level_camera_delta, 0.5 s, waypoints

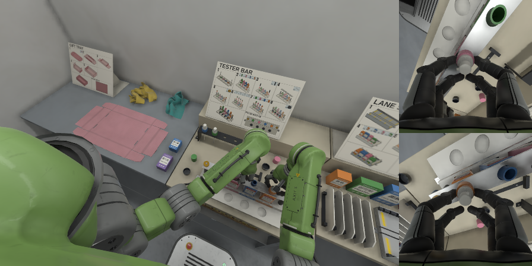R 324 701 249, 0 100 0, -69 0 72, 27, tips 18 -21 147, 18 22 147, -18 11 144, -18 -11 144. L 183 702 303, 0 100 0, -15 0 99, 27, tips 19 21 147, 18 -22 147, -18 -9 143, -18 9 143. Base. Camera 846, 0 80 60, 100 0 0

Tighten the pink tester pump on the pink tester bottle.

R503501479500629501485t500506498i500492497m500503500r500497501 L491501482500628500485t500488496i500516495m500503499r500497499 B500500500
